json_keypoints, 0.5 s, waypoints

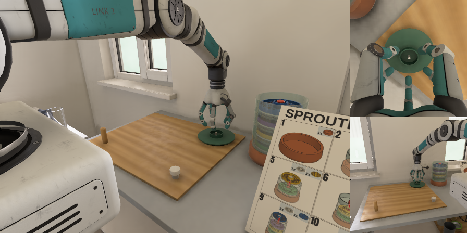R 778 159 80, 0 0 -100, 0 100 0, 76, tips 0 -46 147, 44 -14 147, 27 37 147, -27 37 147, -44 -14 147. Base. Camera 81 -272 434, 67 64 -36, 67 -74 -6
{"arm": {"points": [778.2, 158.7, 200.0, 778.3, 110.5, 80.1, 778.4, 206.6, 80.0], "thumb": [0.0, -46.2, 146.6], "index": [43.6, -14.1, 146.9], "middle": [26.8, 37.5, 146.9], "ring": [-27.2, 36.8, 146.7], "little": [-43.9, -14.3, 146.6]}, "base": [0.0, 0.0, 0.000]}

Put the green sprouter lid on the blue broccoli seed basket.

{"arm": {"points": [777.6, 160.3, 157.6, 777.6, 121.4, 37.7, 777.7, 198.8, 37.5], "thumb": [0.0, -35.9, 146.1], "index": [32.7, -11.2, 146.7], "middle": [20.6, 28.1, 146.7], "ring": [-20.3, 28.3, 146.5], "little": [-34.4, -11.5, 146.4]}}
